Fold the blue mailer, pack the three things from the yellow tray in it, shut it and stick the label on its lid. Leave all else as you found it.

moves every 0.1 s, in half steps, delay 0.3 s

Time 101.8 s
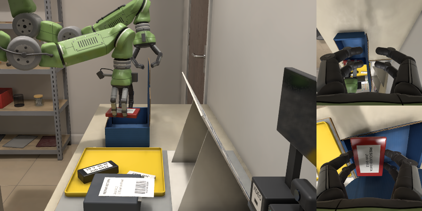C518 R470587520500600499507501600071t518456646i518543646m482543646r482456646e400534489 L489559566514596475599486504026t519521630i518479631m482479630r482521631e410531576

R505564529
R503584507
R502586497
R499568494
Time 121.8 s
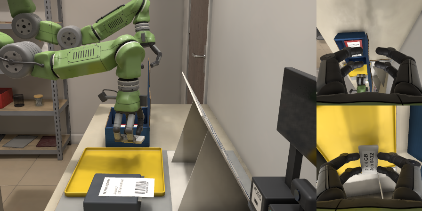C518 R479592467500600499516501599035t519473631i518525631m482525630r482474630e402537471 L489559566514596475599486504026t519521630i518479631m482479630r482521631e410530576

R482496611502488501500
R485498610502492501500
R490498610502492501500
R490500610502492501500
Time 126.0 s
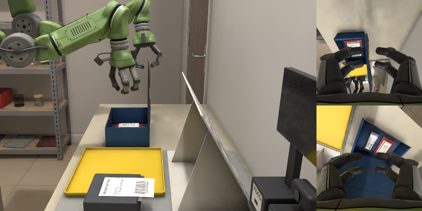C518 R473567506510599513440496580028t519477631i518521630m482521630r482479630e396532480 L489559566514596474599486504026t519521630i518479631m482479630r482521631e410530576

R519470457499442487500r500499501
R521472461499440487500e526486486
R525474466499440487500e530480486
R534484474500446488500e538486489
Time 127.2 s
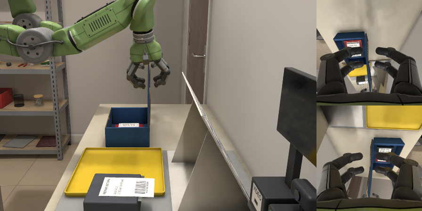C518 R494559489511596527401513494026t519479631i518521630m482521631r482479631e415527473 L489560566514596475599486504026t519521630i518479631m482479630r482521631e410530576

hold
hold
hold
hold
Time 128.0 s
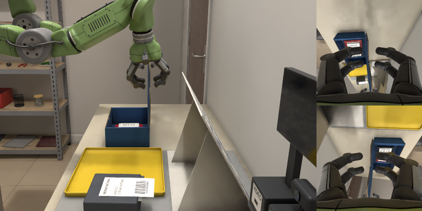C518 R494559490512596527401514494026t519479631i518521630m482521631r482479631e415527473 L489559566514596475599486504026t519521630i518479631m482479630r482521631e410530576

hold
hold
hold
R497516505498500506500t500503500i500497500m500497500r500503500 L498514496500500507500t500497500i500503500m500503500r500497500
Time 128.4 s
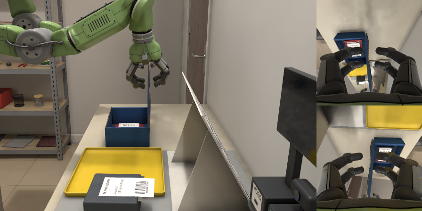C518 R494559489512596527401514494026t519479631i518521630m482521631r482479631e415527473 L489559566514596475599486504026t519521630i518479631m482479630r482521631e410530576

R498534511498500513500t500502499i500497499m500497499r500503499 L500532493500498514500t500498499i500503499m500503499r500497499
R501542513498500518500t500504498i500493497m500493497r500507497 L504540491501498517500t500496498i500507497m500506497r500493497
R501542513498500518500t500504500i500496500m500496500r500504500 L504540491499500516500t500497500i500504500m500504500r500496500
R500538512i500496501m500496501r500504501 L501540491498500511500t500497501i500504501m500504501r500496501
R496534509i500497502m500497502r500503502 L498536492i500503502m500503502r500497502
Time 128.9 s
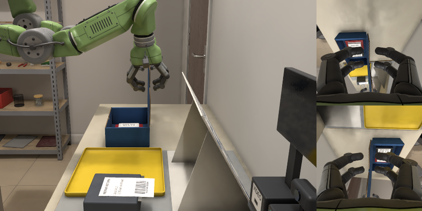C518 R494563490507596526401509494022t519481631i518520630m482519631r482481630e416527473 L489563565509596475600492505023t519519630i518480631m482481630r482519630e411530576

R494518506t500503501i500496501m500496501r500504501 L494520494t500497501i500504501m500504501r500496501
R494504501t500503500i500495500m500495500r500505500 L495502497501500498500t500496500i500505500m500505500r500495500
Rt500504500i500495500m500495500r500505500 Lt500496500i500505500m500505500r500495500
Rt500504500i500495500m500495500r500505500 Lt500496500i500505500m500505500r500495500
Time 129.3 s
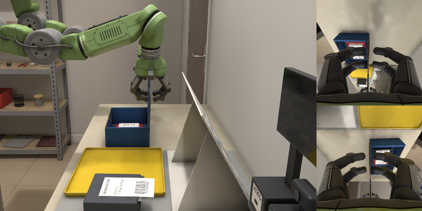C518 R494572493499597525400500494014t519485631i518515630m482514631r482486631e419528475 L490572563501597474600501505014t519515630i518485631m482486630r482514631e414531575

Rt500504500i500495500m500495500r500505500 Lt500496500i500505500m500505500r500495500
R497500501500502500500t500504500i500495500m500495500r500501500 L497500501500496500500t500496500i500505500m500501500r500495500
R493498500500514500500t500504499i500500499m500500499r500500499 L493500500500482500500t500496500i500501500m500499500r500500499
R487498501500530500500t500501498i500497498m500496497r500505497 L487500498500468500500t500499499i500503498m500504498r500496498
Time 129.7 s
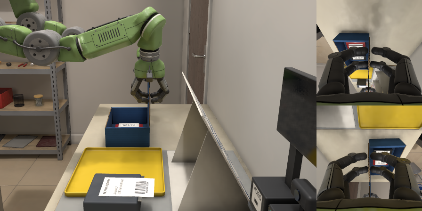C518 R494573493499597526400501494004t519489631i518509631m482509631r482491631e419529475 L490572563501597474600500505005t519511631i518491631m482491631r482509631e414531575

R484500502501544503500t500504496i500492495m500491494r500510494 L483500496501456503500t500496497i500508495m500510495r500492495
R485498505499552504500t500507495i500487492m500486492r500514492 L484500495501446503500t500494495i500513492m500514492r500488493
R486498507499560504500t500508495i500489493 L486498493501438503500t500492494r500488492
R485498509498566503500r500512493 L485498490501434506500i500511493m500514492
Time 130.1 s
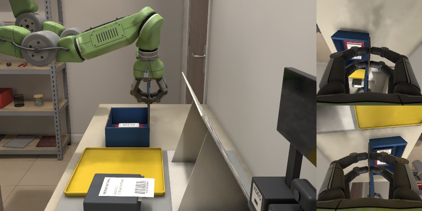C518 R493573493502597525400501506000t519492631i518508631m482508631r482492631e416530475 L489572563505597475598500518000t519508631i518492631m482491631r482507631e412532575

R482496512499568502500m500487492 L484498487501432503500
R482498512499568502500 L484498485502432501500
R483498515498568499500e472514513 L486498481503432499500e475514484
R486498517498570499500e474512514 L487500480503430499500e479510484
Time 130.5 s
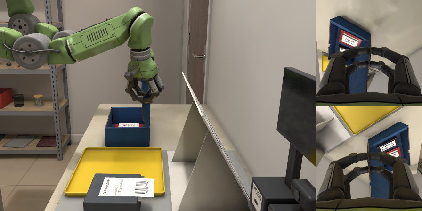C518 R490573494510597522412498548000t519491630i518506630m482507631r482493630e410532476 L486572561512597479581502559000t519509630i518494630m482492631r482507631e405535573

R485498519498568499500e477506513 L489500481501432498500e479506484
R488500518498564496500 L489500481501436496500e478504483
R486500517501558491500 L486502481501442491500e474508485
R480504516503552485500 L485504483502448487500e467514488
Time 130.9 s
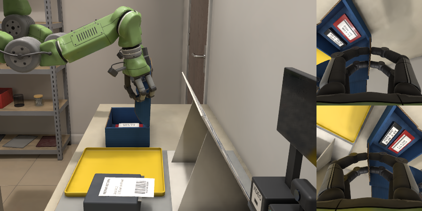C518 R487573497520597512453499588000t519491630i518506630m482507631r482493631e401534479 L483572558521597491535501594000t519508630i518494630m482492631r482507631e397537569

R475508512504542479500e475512502 L478508486500460478500e451528494
R468512508504530472500 L470514487498470470500
R462518504505516460500 L462520492498484463500
R458524499505504456500 L459526497501494458500
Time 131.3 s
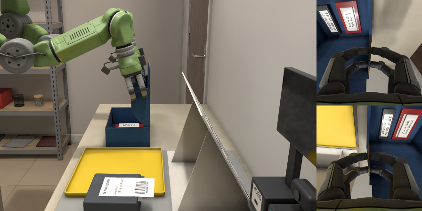C518 R485573500529596503490500599000t519492630i518506630m482507631r482493631e395536480 L481573554529596501497499600000t519508630i518494630m482493631r482507631e392539567

R459530497504500454500 L461532498504500454500
R463534497502500453500 L464536500505502453500
R467536495497494453500 L467540502506506454500
R471538493495490453500 L469542504511510454500
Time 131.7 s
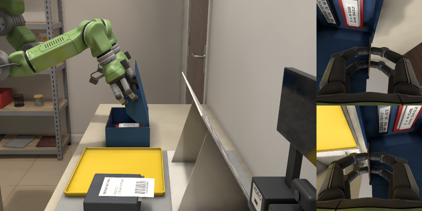C518 R477577501557582501504496600000t519492630i518506630m482507631r482493631e369546474 L474576553556582506483504598000t519508630i518494630m482493631r482507631e366550571

R477536492491486458500 L475540505515514459500
R481532492489484466500 L481536507516516468500
R489518495492490480500 L489524505510510481500
R495508497496496492500 L496512502504504493500
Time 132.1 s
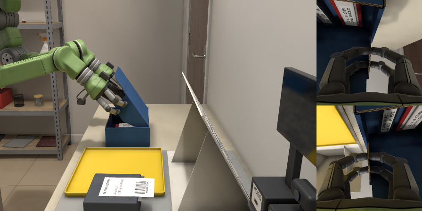C518 R471583500581559504498497600000t519492630i518506630m482507631r482493631e349550465 L468583553581558507490503599000t519508630i518494630m482493631r482507631e345553579

Lt500494496m500512491
R501502498500500500500
hold
Rt500506497m500487491r500513492
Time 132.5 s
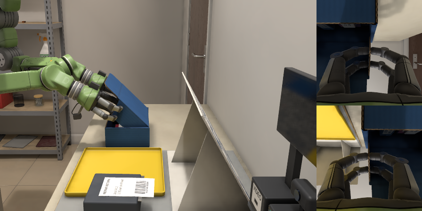C518 R469586499587548507491503600000t519493630i518507630m482507631r482492631e345550463 L466585553588548504496498600000t519508630i518493630m482493631r482507631e341553581

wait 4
Lt500497498i500506497m500507496r500493496
Lt500499500i500501500m500501500r500499500
Lt500501500i500499500m500499500r500501500
Lt500502500i500498500m500498500r500502500
Lt500503500i500498500m500498500r500502500
Lt500503500i500498500m500498500r500503500
Lt500507500i500491500m500491499r500508500
Li500490499
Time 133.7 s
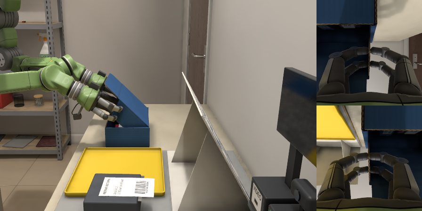C518 R469586499587548507491502600000t519493630i518507630m482507631r482493631e345550463 L466586553588548505496498600002t519509630i518491631m482491631r482509631e341553581

Li500493500m500494500
Li500498500
hold
hold
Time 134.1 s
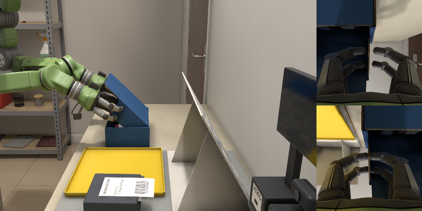C518 R469586499587548507491502600000t519493630i518507630m482507631r482493631e345550463 L466586554588548505496497600017t519516630i518483630m482484630r482516631e341553581

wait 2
L483490501t499500501
L452474504
L444472530512498508500t500505501i500495501m500495500r500505500
L464486572534496518500t500511501i500489500m500489499r500511499
L490502599547492526500t500515502i500484503m500484502r500516502
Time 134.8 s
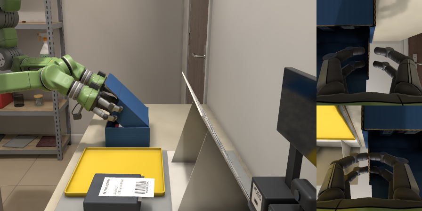C518 R469586499587548507491502600000t519493630i518507630m482507631r482493631e345550463 L464585554587548505496497600018t519517630i518483630m482483631r482517631e340553582

Rt500505496i500489494m500486490 L509508604550488530500t500515506i500482509m500482509r500518509
L523506585520476528500t500516514i500483515m500483515r500517515
L538500551469454518500
L550494526435436512500i500494507m500494507r500506507
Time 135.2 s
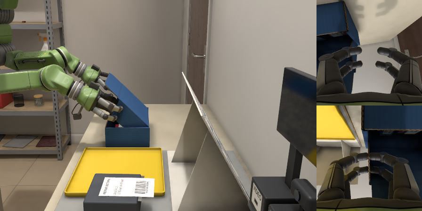C518 R469586499587548507491502600000t519493630i518507630m482507631r482492631e345550463 L456582567581556518495476597037t518527632i518474631m482474631r482526631e334549583

L559492512424432510500
L561492509422432509500
L561490509422432509500
L559492508422432509500t500501500
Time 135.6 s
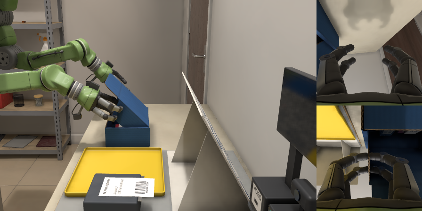C518 R469586499587548507491502600000t519492630i518507630m482507631r482492631e345550463 L463584580563572529469489594070t518543646i518456646m482456645r482544646e349551574

L558494507422432509500
L557496501424432507500
L556498491426428507500
L555504474433422507500
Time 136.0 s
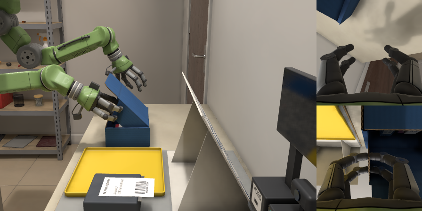C518 R469586499587548507491502600000t519492630i518507630m482507631r482492631e345550463 L476583582547588510426533559071t518543646i518456646m482456646r482544646e373548572

L555508452444416509500
L552512436449412512500
L550514428451410513500
L543520420451414509500
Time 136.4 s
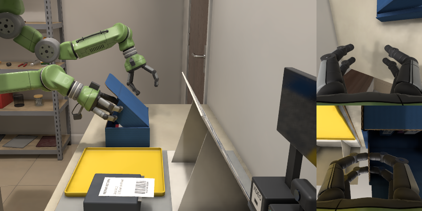C518 R469586499587548507491502600000t519492630i518507630m482507631r482492631e345550463 L489583579544589486410543490072t518543646i518456646m482456646r482544646e387543576

L533526407451420501500
L519530395453426495500
L507536383456428490500
Rt500503499i500495498m500493495r500507496 L493538395464442489500
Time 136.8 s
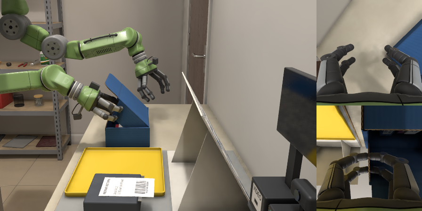C518 R470586499587548507491502600000t519492630i518507630m482507631r482492631e345550463 L500586564546587482438517424072t518543646i518456646m482456646r482544646e395540573

Rt500500499i500499500m500499500r500501500 L473540428475464491500
Rt500499500i500501500m500501500r500499500 L470530461486482493500
Rt500498500i500502500m500501500r500498500 L481518485
R482492498t500498500i500502500m500502500r500498500
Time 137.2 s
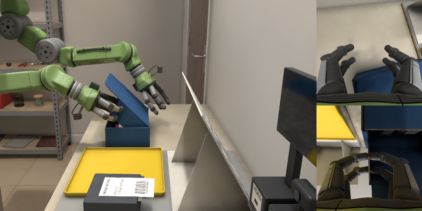C518 R470586499587548507491502600000t519492630i518507630m482507631r482493631e345550463 L503594542559579483485490402072t518543646i518456646m482456646r482544646e391543567

R455476492t500497500i500503500m500503500r500497500 L500500500500500500500
R439472491487494501500t500492500i500508500m500510499r500491500
R434484495466484504500t500492501i500510500m500511499r500491500
R437494502449476505500i500508500m500508499
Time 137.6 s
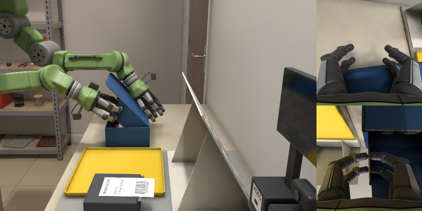C518 R468586499587549506491503600003t519490630i518509630m482509631r482491631e344550462 L500598537563576483492484402072t518543646i518456646m482456646r482544646e386545566

R445498507438472507500m500503500 L497498501
R452488519437468509500t500499500
R455472535441462509500
R463454550445456511500
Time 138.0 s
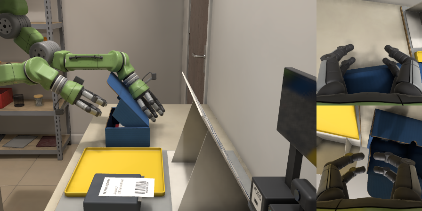C518 R454582498585552504480524595019t519482631i518518630m482519630r482482631e336544453 L500598537563576483493484402072t518543646i518456646m482456646r482544646e386545566

R475442560445452511500
R497440563447454508500e528496509 Le497510501
R524442559449456505500
R540444555448460502500
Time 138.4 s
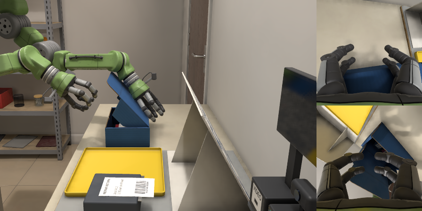C518 R444575506580560503450563560022t519481631i518519630m482519630r482481631e345541447 L500598537562576483493484402072t518543646i518456646m482456646r482544646e386545566

R547446552450460500500
R537458539461468498500
R515478517482484498500
hold
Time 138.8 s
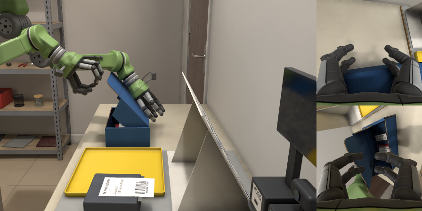C518 R449565517577564504437575519022t519481631i518519630m482519630r482481631e353541456 L500598537562576483493484402072t518543646i518456646m482456646r482544646e386546566

hold
R498500499500500500500
hold
hold
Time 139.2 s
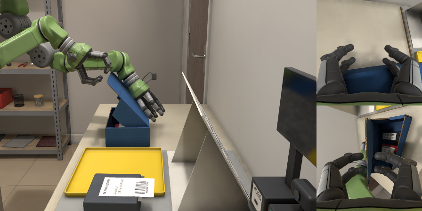C518 R454559522577564504436577496022t519481631i518519630m482519630r482481631e358542463 L500598537562576483493484402072t518543646i518456646m482456646r482544646e386546566

hold
hold
hold
hold
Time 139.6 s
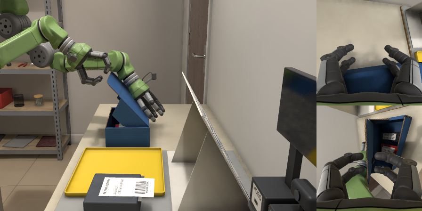C518 R454559522577564504436577496022t519481631i518519630m482519630r482481631e358542463 L500598537562576483493484402072t518543646i518456646m482456646r482544646e386546566

R516502501 L496500499t500506500i500495500m500495500r500505500
R529504503502498501500t500503500i500497500m500498500r500503499 L494502501t500512500i500489500m500489500r500511500
R527508503t500505500i500495500m500495500r500506499 L494504501t500514500i500487500m500487500r500513500
R516510501t500505500 L493504500501498498500i500490500r500512500
R506508499t500504500i500495500m500495500r500505500 Lm500495500r500509500
Rt500503500i500495500m500495500r500505500
